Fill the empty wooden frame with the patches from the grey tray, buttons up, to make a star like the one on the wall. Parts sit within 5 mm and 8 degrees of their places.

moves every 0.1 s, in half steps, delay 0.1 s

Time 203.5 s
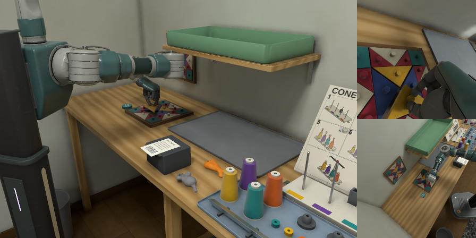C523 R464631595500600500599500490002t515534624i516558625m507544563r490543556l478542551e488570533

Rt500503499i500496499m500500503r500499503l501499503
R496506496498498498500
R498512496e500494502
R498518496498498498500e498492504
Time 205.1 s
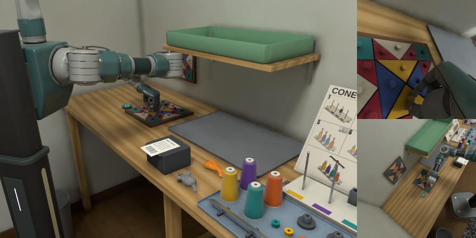C523 R464639595501600498600499491002t515534624i516557625m506543568r490541560l479540555e487570534

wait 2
Rt500502500i500498500
Rt500501500i500499500
Rt500499500i500501500
Rt500499500i500502500
Rt500498500i500503500
Rt500497500i499504500
Rt500496500i499504500
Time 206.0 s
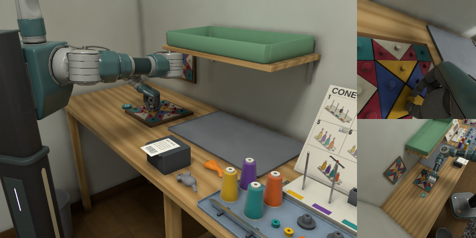C523 R464639595501600499600499491004t515532624i516558625m506543568r490541560l479540555e487570534

Rt500498500i499505500m500500502r500500502l500500502
Rt500499500m500499503l500499503
Ri500503500m500500505l501498503
Rt500499500i500502500m500499503r500500502l501499503
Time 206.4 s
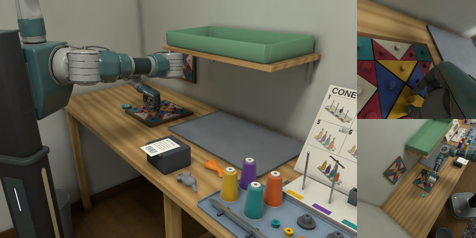C523 R464639594501600499600499491010t515529624i515564625m506543570r490541561l478540556e487570534

Rm500500502r500500502
R496492498m500501502r500500502
R496474498r500500502
R496446496500498500500l500500501e510464495
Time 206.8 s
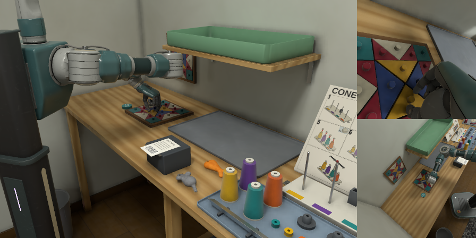C523 R464638594501600498600499491011t515528624i515565625m506543573r490541564l479539559e487570534

R494418494500494500500r500499501e512430495
R485396491502488502500r500499501
R477386486502478502500
R466404476502466500500e506384477
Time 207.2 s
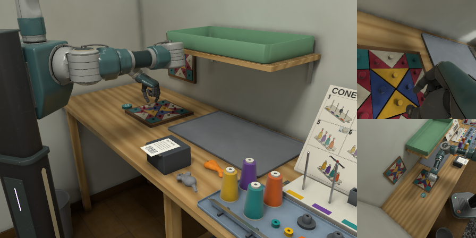C523 R464623594500600499600500495012t515528624i515566625m506544574r490541565l479539560e489559533

R456438467500452500500e506392473
R449470464500448500500
R451496465500450500500
R464506477500462500500
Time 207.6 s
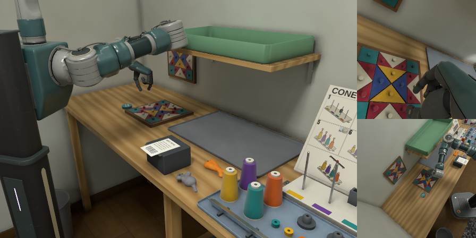C523 R456610588500600500597500525012t515528624i515566625m506544574r490540566l479539560e490541529

R475508484500474500500
R483506489500484500500
hold
hold
